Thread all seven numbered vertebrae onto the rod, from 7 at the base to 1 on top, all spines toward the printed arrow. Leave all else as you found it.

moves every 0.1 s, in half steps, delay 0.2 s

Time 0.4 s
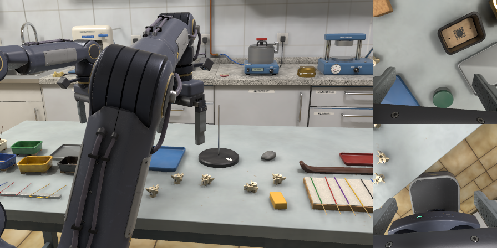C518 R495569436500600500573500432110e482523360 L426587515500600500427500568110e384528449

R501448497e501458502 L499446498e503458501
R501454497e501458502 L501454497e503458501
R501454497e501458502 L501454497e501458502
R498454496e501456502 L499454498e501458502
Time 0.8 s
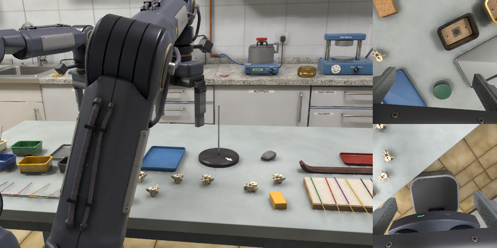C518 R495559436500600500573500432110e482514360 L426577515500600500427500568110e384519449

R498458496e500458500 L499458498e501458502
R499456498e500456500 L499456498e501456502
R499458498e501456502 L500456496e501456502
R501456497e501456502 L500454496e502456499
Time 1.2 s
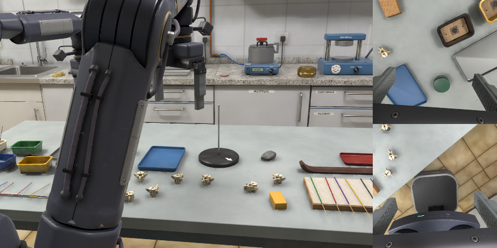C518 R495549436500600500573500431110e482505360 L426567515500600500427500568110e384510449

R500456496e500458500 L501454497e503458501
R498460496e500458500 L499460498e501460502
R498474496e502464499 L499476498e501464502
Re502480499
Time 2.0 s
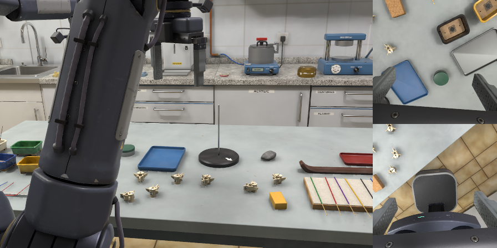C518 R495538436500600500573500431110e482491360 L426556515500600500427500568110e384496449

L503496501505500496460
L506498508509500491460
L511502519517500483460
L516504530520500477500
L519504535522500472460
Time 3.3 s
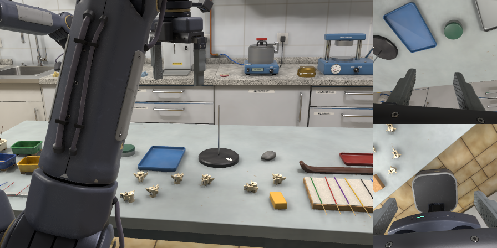C518 R495538437500600500573500432110e482491360 L437563529543585531425515564053e375494444

L523532474496478467500
L520530473493478470500
L520528471490478474500
L518528472486476475500
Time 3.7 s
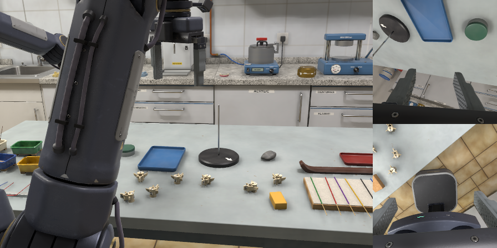C518 R495538436500600500573500432110e482491360 L443570525558572537423535554053e372494442

L516526473485474476500
L515528471483474477500
L513526472482476480500
L511524473480476481500
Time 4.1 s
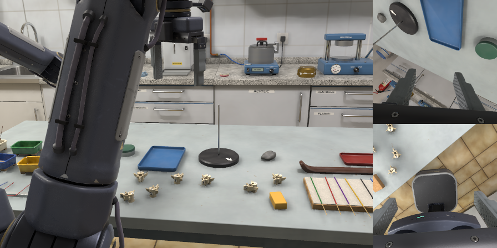C518 R495538436500600500573500432110e482491360 L447577519564565542423553535053e370495443

L511524473478474481500
L511524475477476484500
L513524476477478484500e466528531
L513522476475478485500e454540539
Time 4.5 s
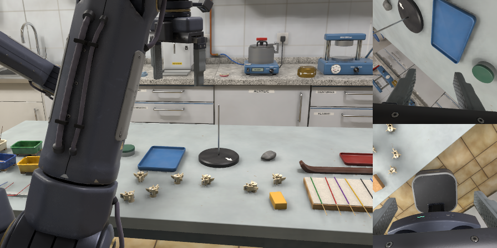C518 R495538436500600500573500432110e482491360 L450582514565562544427568512053e367497446

L509522476474476486500e454542539
L510520473474478486500
L511520475472478487500
L511522477470480488500
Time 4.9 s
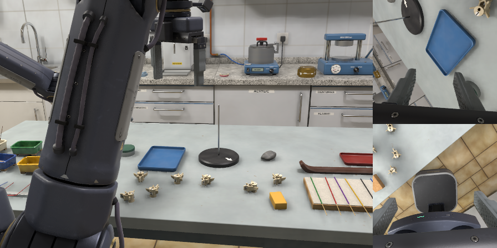C518 R495538437500600500573500432110e482491360 L452588509564563544435575487053e360504453

L511522477470480488500
L509520476470480488500e490522522
L507520477470482488500e492522521
L508520479468482488500e496518520
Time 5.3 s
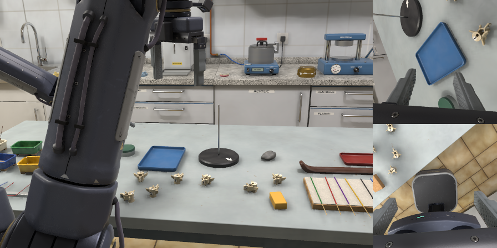C518 R495538436500600500573500432110e482491360 L454593505563566540446575461053e358508457

L509518481468482488500e498518519
L509516481469484490500e494524520
L508518479467484491500e489530523
L508518479466484489500e485534525
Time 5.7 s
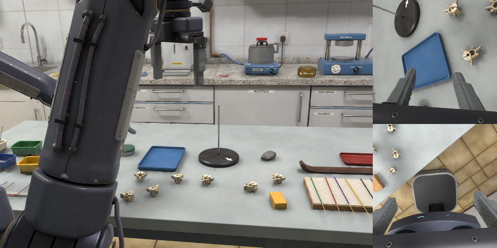C518 R495538436500600500573500432110e482491360 L456597501564569533459567438053e357512461

L507516481466484489500e484538523
L506516484467484491500e482542524
L506516484467484491500e482542524
L506516484467484491500e484542523
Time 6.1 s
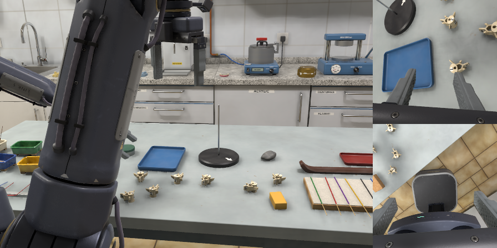C518 R495538436500600500573500431110e482491360 L457601497566572523472551419053e354519466

L506516484467484491500
L506514489469484490500
L504514489467484491500
L503516492467484491500
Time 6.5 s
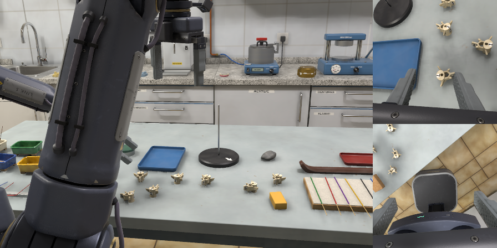C518 R495538437500600500573500432110e482491360 L459605495568572513485531406053e350527471

L502516495470484492500
L500510496477488493500
L500506496485492496500
L500504496492496497500
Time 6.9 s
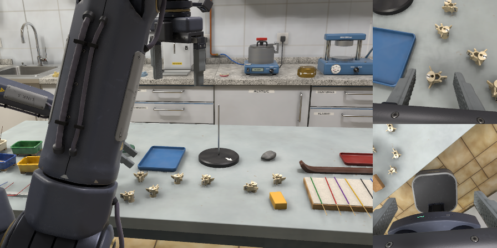C518 R495538437500600500573500432110e482491360 L459609493572569504499508400053e347537474

hold
L499498498500500500500
hold
hold
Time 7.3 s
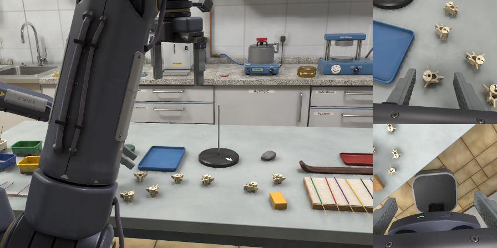C518 R495538436500600500573500432110e482491360 L459610493574568502502500400053e346540475

L503504496
L505512497
L510524498
L515534500
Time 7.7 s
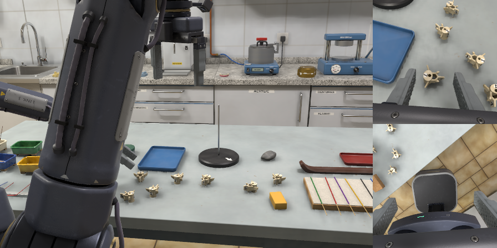C518 R495538436500600500573500432110e482491360 L459610493573568502502500400053e346540475

L517542499
L517542499500500500460
L514532498500500500460
L510520498501500502460
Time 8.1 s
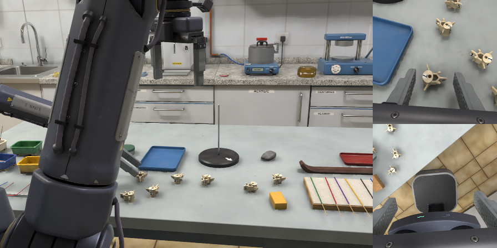C518 R495538437500600500573500432110e482491360 L462617493573568502502500400053e350543478

L504510498
L501502497500500500460
L499500498500498500490
L499500498500498500490
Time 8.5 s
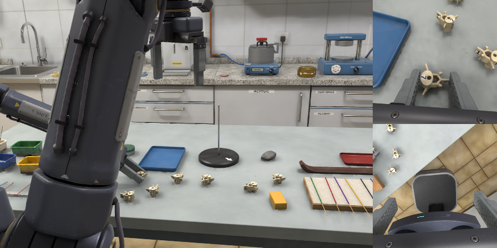C518 R495538436500600500573500432110e482491360 L465623493573568502502500400039e354545481

L499500498500500500490
hold
hold
hold
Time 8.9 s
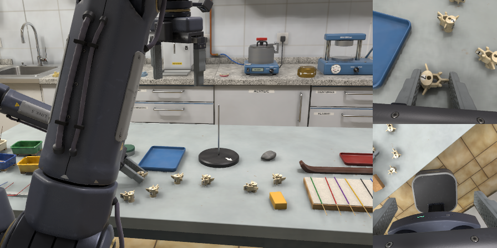C518 R495538436500600500573500432110e482491360 L464623493573568502503500400039e354545481

hold
L501486497
L504468498
L512442503500494500500
L527424511500486500500
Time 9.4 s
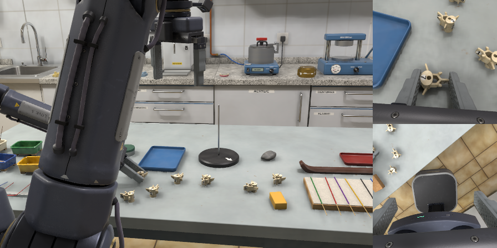C518 R495538437500600500573500432110e482491360 L465622494573568502503500400039e354545480

L547420520501480502500
L561424527500476500500
L571428533502472499500e597406470
L572434535502472499500e603414465
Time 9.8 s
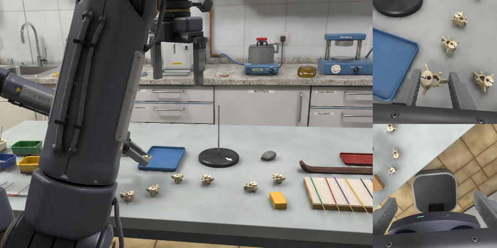C518 R495538436500600500573500431110e482491360 L470608496572569508511500401039e360531477

L577432537502470499500e602430463
L574436536502470499500e595452467
L577438537502472499500e589466469
L578438539501472502500
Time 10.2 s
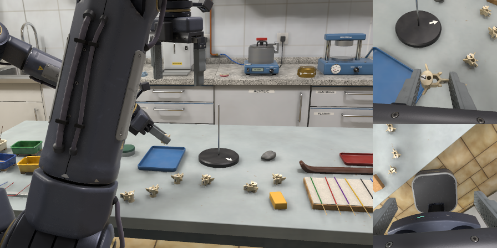C518 R495538436500600500573500432110e482491360 L486594504569568523532500405039e380514471

L578440539501470502500
L575444538502470499500
L573448539502474499500
L570454540500478500500
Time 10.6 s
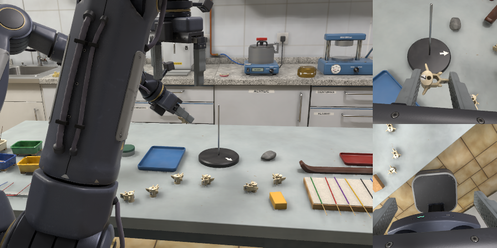C518 R495538436500600500573500431110e482491360 L503581512563568537551500414039e398510465

L550472532500484500500
L532484522
L514492511502496499500
hold
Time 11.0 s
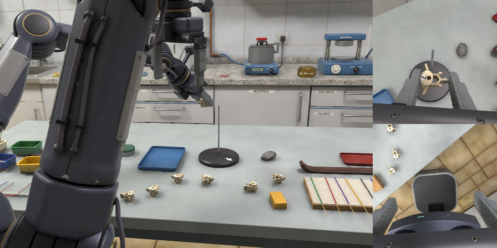C518 R495538436500600500573500431110e482491360 L517572520556568547564500423039e413514465

hold
hold
hold
hold
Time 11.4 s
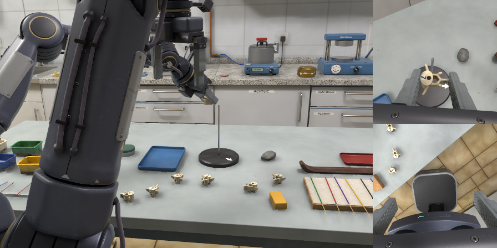C518 R495538436500600500573500431110e482491360 L519571522556568548565500424039e415515465

hold
L498496496
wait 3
L514500511501500502500
L530500521
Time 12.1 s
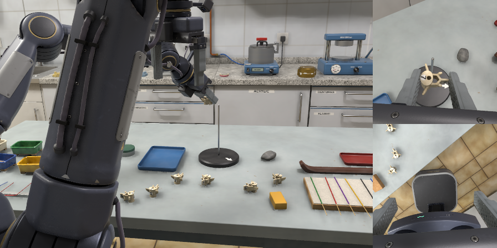C518 R495538436500600500573500432110e482491360 L519571522556568548565500424039e415515465

L541502527501502502500
L539502526
L526504519
L516504510
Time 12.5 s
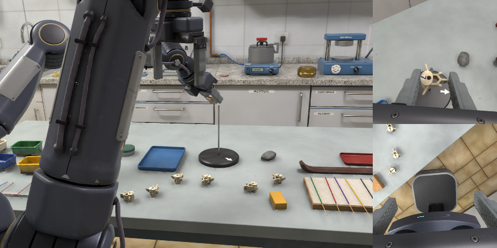C518 R495538436500600500573500432110e482491360 L524571526555568548565501424039e420520467

L506504504
L502506499
L499508498
L497510499
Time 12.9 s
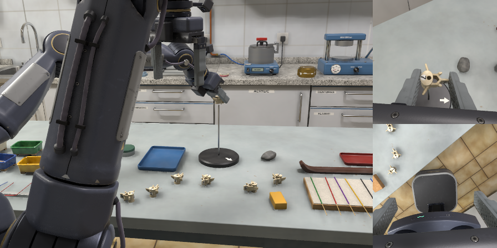C518 R495538436500600500573500432110e482491360 L529573529555568548565501424039e425526468

L497510499
L499510498
hold
hold
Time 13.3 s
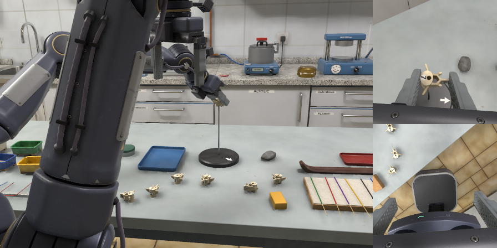C518 R495538436500600500573500432110e482491360 L529575529555568548565501424039e425526468

hold
hold
L498506496
L498516496
L499530498
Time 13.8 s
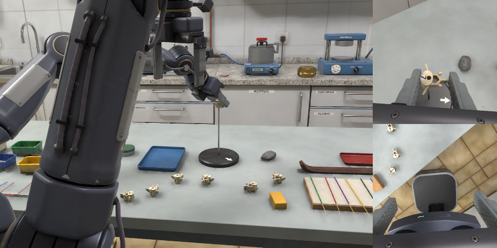C518 R495538436500600500573500432110e482491360 L529576529555568548565501424039e425526468

L499542498
L499554498
L497566499
L497572499
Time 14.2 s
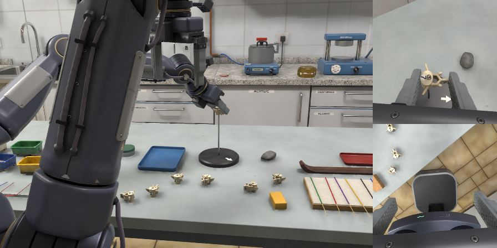C518 R495538436500600500573500432110e482491360 L529583529555568548565501424039e426528469

L496578497
L497580499
L499576498e522528499
L499570498
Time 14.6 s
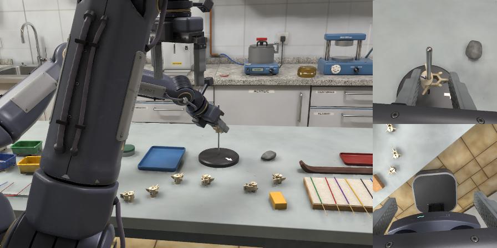C518 R495538436500600500573500431110e482491360 L529600529555568548565501424039e428533470

L498558496
L498546496
L497534499
L499522498
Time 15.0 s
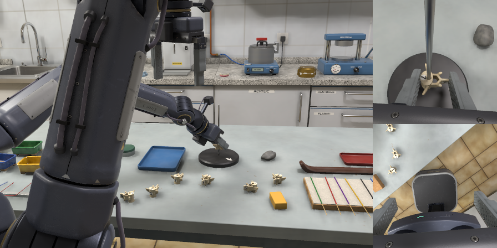C518 R495538436500600500573500432110e482491360 L529614529555568548565501424039e432538470

L499510498500500500514
L498504496
hold
hold
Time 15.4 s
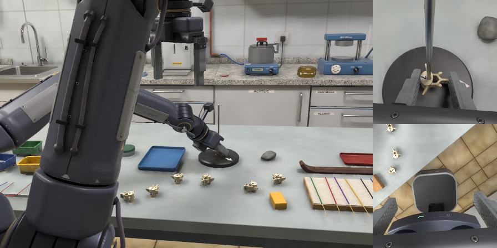C518 R495538436500600500573500432110e482491360 L529619529555568548565501424039e434541470

hold
hold
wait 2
R503498483 L489492492502500499504
R511500466 L479484479
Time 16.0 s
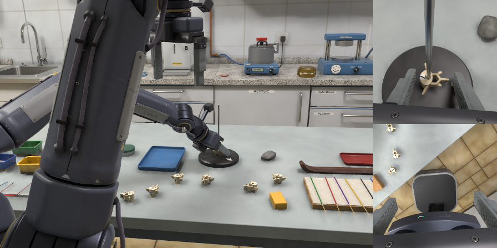C518 R495538436500600500573500432110e482491360 L528619529555568548565501424053e434541470

R520498440 L472468460500504500500
R529498420 L469458442500508500500
R533498410 L482454429500514500500
R532500412 L503454417498520501500
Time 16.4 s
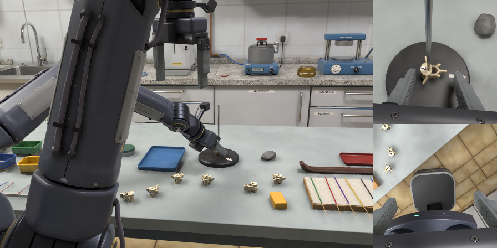C518 R498538430500600500573500432110e483490353 L525616525556568547564501423057e432533468

R524500434 L524460414498522501500
R515500457 L537466414500522500500
R507498477 L546478410500524500500
L548494409498524501500
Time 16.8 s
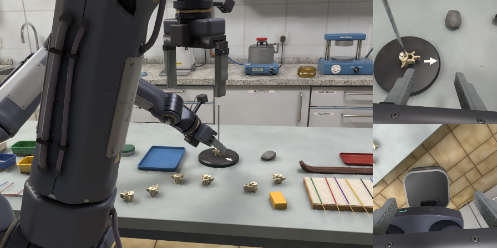C518 R504538413500600500573500432110e483488337 L525606509561568540554501416057e428522463

L549512411497524499500
L547524416499522498500e535518486
L543534418500522500500e539522484
R497500499 L539536427500520500500e537526489
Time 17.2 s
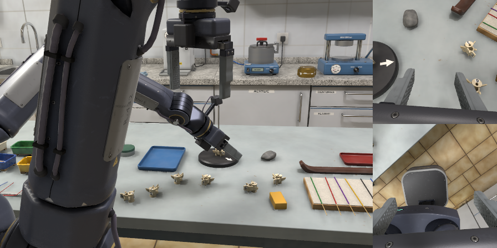C518 R505538410500600500573500431110e483488335 L535605490567569528538501408057e430522461

L528528447500516500500e525524497
L516518464500510500500
L505508482
L499502494499502498500
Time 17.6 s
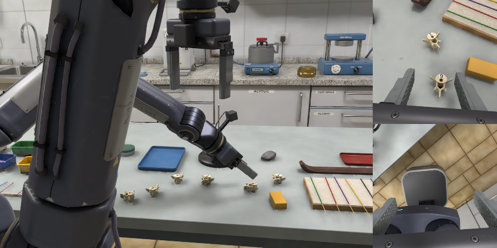C518 R505538410500600500573500432110e483488335 L543612475570569518525501403057e438527458

hold
R497498499
hold
hold
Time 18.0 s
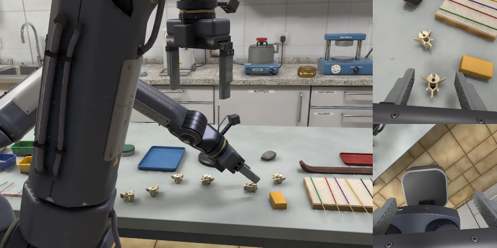C518 R505538410500600500573500431110e483488335 L544613473571568517523500403057e439527458

R496498497
hold
hold
R497498499
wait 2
L502508499
L506518499
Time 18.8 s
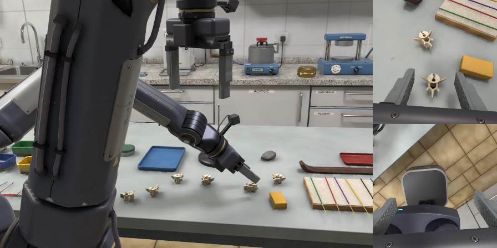C518 R505538410500600500573500431110e483488335 L544613473571568517523500403057e439527458

R497498499 L510532502
L512540503500502500460
L512534503500502500460
L507524501500500500460
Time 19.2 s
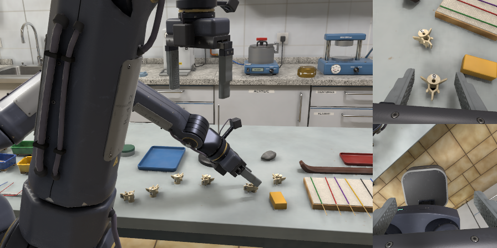C518 R505538410500600500573500431110e483488335 L546617474571568517523500403057e441530458

L502510499500500500460
L497506499500500500490
L497506499500500500490
L497506499501500502490
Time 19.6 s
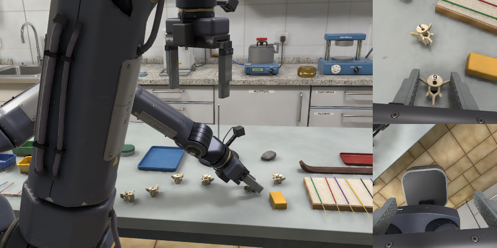C518 R505538410500600500573500432110e483488335 L548622474571568516522500402043e444535459

hold
hold
hold
hold
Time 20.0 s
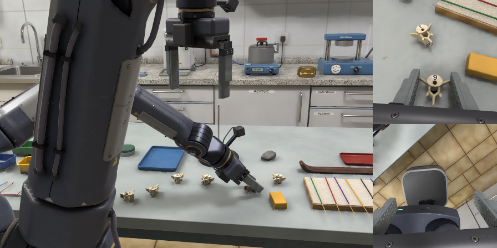C518 R505538410500600500573500431110e483488335 L548622474571568516522500402043e444535459

R513500500 L497502499498496501500
R533500500 L497498499498492501500
R560498501 L496494500501482502500
R573498501 L496492500501474502500
R566498500 L497490499500468500500
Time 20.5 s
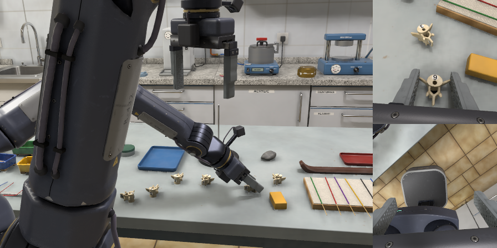C518 R508538410500600500573500431110e484488336 L548622474571568517524499403043e445534457

R544500499 L496492502500462500500
R520500500 L496490502502462499500e537498414
R504498500 L496492500502462499500e528506436
L496494500502464499500e523512459
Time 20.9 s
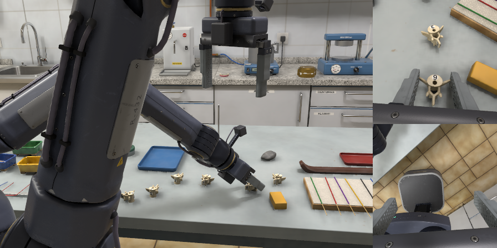C518 R522538410499600499573500432110e487489341 L548621475565569532545499411043e454528437

L495498503501464502500
L495498503500462500500
L495498503500462500500
L496496502502464499500
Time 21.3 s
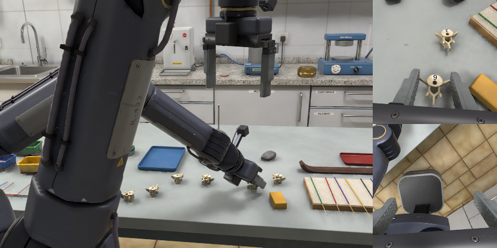C518 R523538410500600500573500432110e487489341 L548620475554568549567500426043e458530427

L496496502500464500500
L495496503500464500500
L493498503500464500500
L494500501500466500500
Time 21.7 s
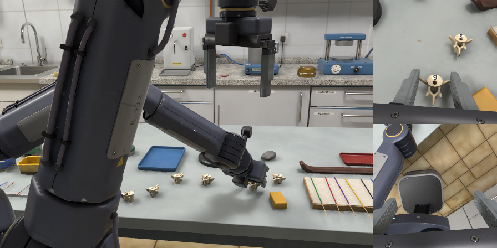C518 R523538410500600500573500431110e487489341 L547620476539568562585500447043e462535423

L494498501502468499500
L495498503502474499500
L496498502500484500500
hold
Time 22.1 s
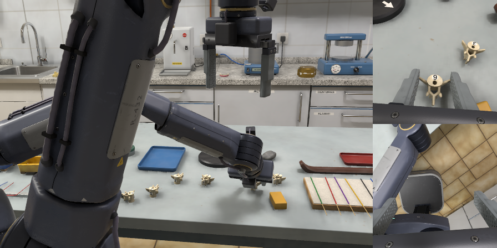C518 R523538410500600500573500432110e487489341 L546620476522568570595500470043e465543422

L497498499500498500500
L497498499
hold
hold
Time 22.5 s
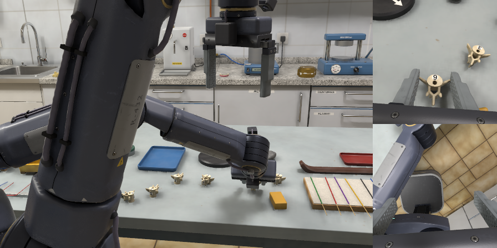C518 R523538410500600500573500432110e487489341 L546620476516568571597500477043e466546421

hold
R496498500 L496496502
R495498503
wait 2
L496498500
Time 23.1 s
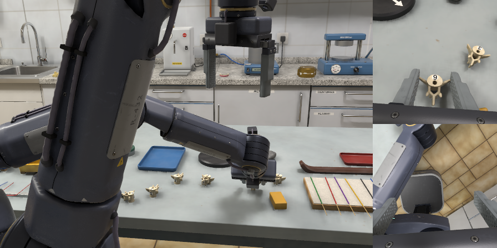C518 R522538410500600500573500431110e487489341 L546620476516568571597500477043e466546421

hold
L497500499
L497502499e503506492
L497504499
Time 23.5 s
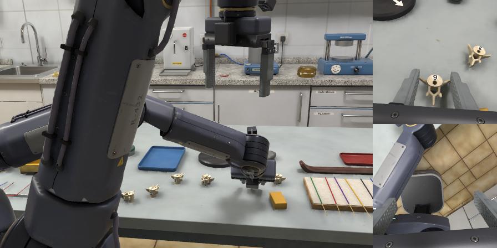C518 R522538411500600500573500432110e487489341 L546620476516568571597500477043e466546421

L497506499502500499500
L497508499
L497506499503500501500
L497504499503500501514
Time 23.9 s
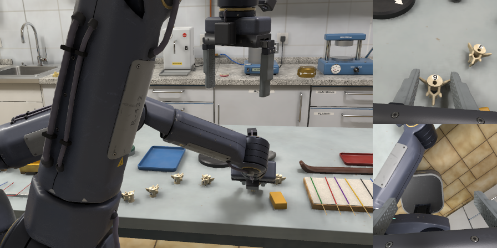C518 R522538410500600500573500432110e487490341 L546621476516568571597500478043e467547420

hold
hold
hold
hold
